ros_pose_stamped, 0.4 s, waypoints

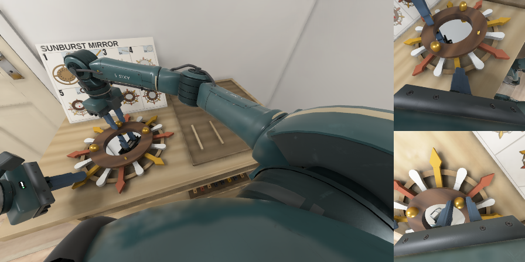R 570 -35 852, 0 0 -100, 59 -81 0, 32. L 422 113 836, 31 -65 -70, -94 -13 -30, 0. Base. Head -37 46. Camera 93 -49 1187, 56 -42 -72, -61 -80 0
right_pose: {position: {x: 0.5701, y: -0.0347, z: 0.8516}, orientation: {x: 0.951, y: 0.308, z: 0.001, w: 0.000}}
right_gripper: {position: 0.0317}
left_pose: {position: {x: 0.4220, y: 0.1127, z: 0.8358}, orientation: {x: 0.655, y: -0.648, z: 0.367, w: 0.131}}
left_gripper: {position: 0.0000}
base: {forward: 0.0000, left: 0.0000, turn_left: 0.000}
head: {pan: -0.650, tilt: 0.799}

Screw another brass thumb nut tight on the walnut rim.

right_pose: {position: {x: 0.5706, y: -0.0340, z: 0.8513}, orientation: {x: 0.709, y: 0.705, z: 0.001, w: 0.000}}
left_pose: {position: {x: 0.4213, y: 0.1133, z: 0.8319}, orientation: {x: 0.656, y: -0.649, z: 0.362, w: 0.131}}
left_gripper: {position: 0.0004}
base: {forward: -0.0001, left: -0.0001, turn_left: 0.000}
